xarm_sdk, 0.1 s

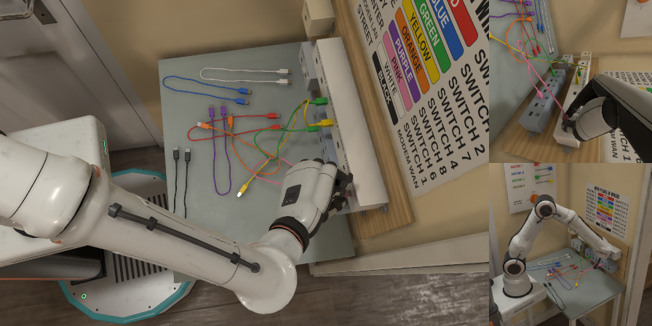R 668 -156 243, 76 -8 -65, 15 99 5, 0, tips 21 53 177, 22 82 179, 10 64 90, -14 61 80, -31 59 73. Camera 451 -270 920, 7 32 -95, 97 -24 -1
arm.set_servo_cartesian([667.8, -155.8, 243.3, 175.7, 49.3, 168.2])
arm.set_gripper_position(0)
arm.move_thumb(20.7, 52.6, 176.7)
arm.move_index(22.3, 82.2, 178.7)
arm.move_middle(9.6, 64.1, 89.8)
arm.move_ring(-14.2, 61.4, 79.8)
arm.move_little(-31.4, 59.0, 72.9)

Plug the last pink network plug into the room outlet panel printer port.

arm.set_servo_cartesian([674.7, -157.8, 242.8, 175.7, 49.4, 168.3])
arm.set_gripper_position(4)
arm.move_thumb(23.7, 83.3, 164.9)
arm.move_index(28.3, 50.5, 165.8)
arm.move_middle(9.6, 64.1, 88.8)
arm.move_ring(-14.3, 61.7, 79.3)
arm.move_little(-30.9, 59.1, 73.2)
